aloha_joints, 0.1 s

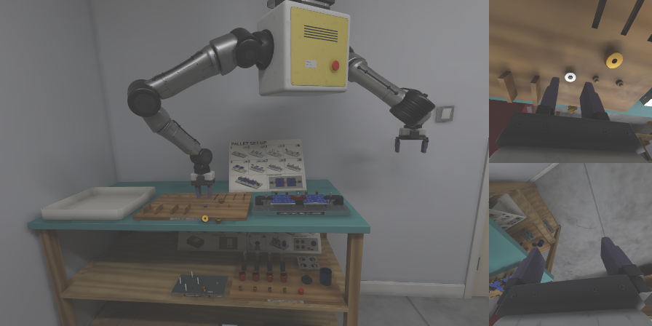R joints -54 0 72 113 51 -90 -11, -119 -560 1037, 1 0 -100, -76 -65 -1, 94. L joints 35 65 -100 110 36 -49 36, 238 353 894, 0 0 -100, -55 -83 0, 38. Torso joints 759. Base. Camera -714 638 1228, 87 -45 -20, -47 -88 -4
[0.607, 1.133, -1.744, 1.922, 0.621, -0.848, 0.626, 0.40, -0.941, -0.001, 1.260, 1.976, 0.884, -1.575, -0.200, 1.00, 0.759, 0.000, 0.000, 0.000]

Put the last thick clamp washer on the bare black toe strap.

[0.591, 1.107, -1.745, 1.872, 0.613, -0.823, 0.624, 0.40, -0.939, -0.002, 1.258, 1.975, 0.882, -1.573, -0.201, 1.00, 0.760, 0.000, 0.000, 0.000]
